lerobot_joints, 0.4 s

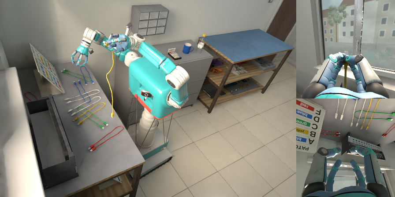R joints 88 84 -40 111 97 -89 -12, 485 -301 327, 54 19 -82, 31 86 40, 35, tips 0 -24 123, 24 0 123, 0 24 123, -24 0 123. L joints 152 50 -87 92 42 -89 -145, 485 120 691, 93 24 27, -1 -72 69, 3, tips 0 2 120, 6 0 123, 0 -14 121, -16 0 122. Torso joints 291. Base. Camera 922 905 1164, -52 -55 -66, -80 58 14
{"right_j1.pos": 88.3, "right_j2.pos": 84.1, "right_j3.pos": -39.5, "right_j4.pos": 111.5, "right_j5.pos": 96.8, "right_j6.pos": -88.8, "right_j7.pos": -12.1, "right_grip.pos": 28, "right_thumb_x.pos": 0.0, "right_thumb_y.pos": -24.3, "right_thumb_z.pos": 123.0, "right_index_x.pos": 24.4, "right_index_y.pos": 0.0, "right_index_z.pos": 122.8, "right_middle_x.pos": 0.0, "right_middle_y.pos": 24.4, "right_middle_z.pos": 122.7, "right_ring_x.pos": -24.4, "right_ring_y.pos": 0.0, "right_ring_z.pos": 122.8, "left_j1.pos": 152.3, "left_j2.pos": 50.2, "left_j3.pos": -86.6, "left_j4.pos": 92.1, "left_j5.pos": 41.8, "left_j6.pos": -89.3, "left_j7.pos": -145.2, "left_grip.pos": 3, "left_thumb_x.pos": 0.0, "left_thumb_y.pos": 2.2, "left_thumb_z.pos": 119.9, "left_index_x.pos": 6.1, "left_index_y.pos": 0.0, "left_index_z.pos": 122.7, "left_middle_x.pos": 0.0, "left_middle_y.pos": -14.4, "left_middle_z.pos": 121.5, "left_ring_x.pos": -16.3, "left_ring_y.pos": 0.0, "left_ring_z.pos": 122.0, "t1.pos": 291.3, "forward.pos": 0.0, "left.pos": 0.0, "turn_left.pos": 0.0}

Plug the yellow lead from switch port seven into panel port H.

{"right_j1.pos": 88.3, "right_j2.pos": 84.1, "right_j3.pos": -39.5, "right_j4.pos": 111.5, "right_j5.pos": 96.7, "right_j6.pos": -88.8, "right_j7.pos": -12.1, "right_grip.pos": 28, "right_thumb_x.pos": 0.0, "right_thumb_y.pos": -24.1, "right_thumb_z.pos": 122.4, "right_index_x.pos": 24.7, "right_index_y.pos": 0.0, "right_index_z.pos": 122.9, "right_middle_x.pos": 0.0, "right_middle_y.pos": 24.7, "right_middle_z.pos": 122.9, "right_ring_x.pos": -24.8, "right_ring_y.pos": 0.0, "right_ring_z.pos": 122.9, "left_j1.pos": 152.2, "left_j2.pos": 50.2, "left_j3.pos": -86.6, "left_j4.pos": 92.1, "left_j5.pos": 41.8, "left_j6.pos": -89.3, "left_j7.pos": -145.2, "left_grip.pos": 0, "left_thumb_x.pos": 0.0, "left_thumb_y.pos": -11.8, "left_thumb_z.pos": 109.9, "left_index_x.pos": -21.0, "left_index_y.pos": 0.0, "left_index_z.pos": 100.7, "left_middle_x.pos": 0.0, "left_middle_y.pos": 9.6, "left_middle_z.pos": 105.5, "left_ring_x.pos": 9.7, "left_ring_y.pos": 0.0, "left_ring_z.pos": 105.0, "t1.pos": 291.3, "forward.pos": 0.0, "left.pos": 0.0, "turn_left.pos": 0.0}
